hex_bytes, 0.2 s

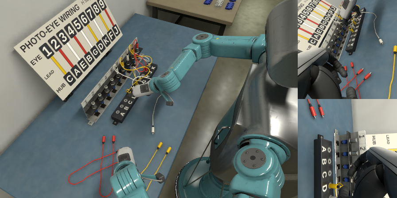R -45 778 609, -11 85 52, -99 -3 -16, 13, tips 17 27 106, 17 67 107, 6 44 74. L -71 716 242, 0 100 0, 32 0 -95, 14, tips 17 -27 106, 17 -67 107, 6 -43 74. Base. Camera 909, 0 80 60, 100 0 0

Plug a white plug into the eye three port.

89E78879683AAE1861DBA800800800800800800800800800800800800800800800DAD800800800800800800800800800800800800
